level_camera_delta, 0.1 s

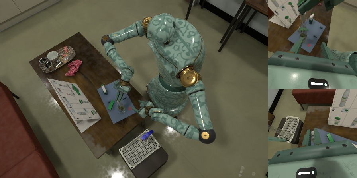R -157 1109 478, -37 67 -65, -87 0 49, 11. L -25 1134 443, -63 57 53, 65 0 76, 62. Base. Camera 1866, -4 89 45, 100 4 0

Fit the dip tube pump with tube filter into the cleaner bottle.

R498512501499500500489 L500500500
